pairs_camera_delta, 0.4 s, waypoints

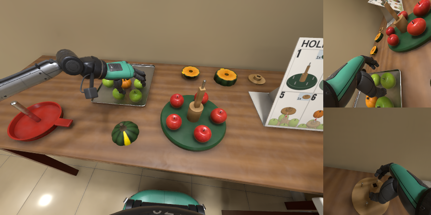R 914 56 350, 39 35 85, 87 18 -47, 50, tips 15 14 125, 24 79 125, 6 79 125, -10 40 66, -21 39 59. L -115 -81 510, 13 37 92, -90 44 -5, 70, tips 15 -4 124, 24 -89 125, 7 -89 125, -10 -40 66, -22 -39 59. Base. Head 4 44. Camera 432, -1 -62 -78

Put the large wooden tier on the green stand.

R: position x=+28 y=+26 z=+9 rotation rx=-0.4 ry=-1.2 rz=+2.4 thumb thumb_x=+1 thumb_y=+0 thumb_z=-1 index index_x=+0 index_y=+0 index_z=+0 middle middle_x=+0 middle_y=+0 middle_z=+0 ring ring_x=+0 ring_y=+0 ring_z=+0 little little_x=+1 little_y=+0 little_z=+0 | L: position x=+0 y=+0 z=+0 thumb thumb_x=+0 thumb_y=+0 thumb_z=+0 index index_x=+0 index_y=+0 index_z=+0 middle middle_x=+0 middle_y=+0 middle_z=+0 ring ring_x=+0 ring_y=+0 ring_z=+0 little little_x=+0 little_y=+0 little_z=+0 | base forward=+0 left=+0 turn_left=+0.0
